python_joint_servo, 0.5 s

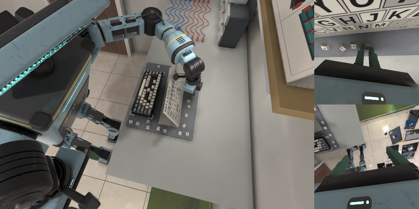R joints 19 136 36 120 141 -85 46, 344 -262 335, 0 0 -100, 0 -100 0, 110. L joints 114 42 -98 86 85 -73 -151, 597 251 26, 15 -4 -99, 28 96 0, 15. Torso joints 414. Base. Camera 530 -233 770, -12 46 -88, 97 24 -1
right.servo_j([0.334, 2.377, 0.636, 2.087, 2.465, -1.489, 0.800])
right.gripper.move(0.110)
left.servo_j([1.987, 0.724, -1.711, 1.499, 1.478, -1.273, -2.631])
left.gripper.move(0.015)
torso.move(0.414)
base.move(0.000, 0.000, 0.000)

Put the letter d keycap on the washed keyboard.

right.servo_j([0.335, 2.376, 0.636, 2.088, 2.465, -1.489, 0.800])
left.servo_j([2.077, 0.748, -1.708, 1.574, 1.495, -1.369, -2.297])
left.gripper.move(0.009)
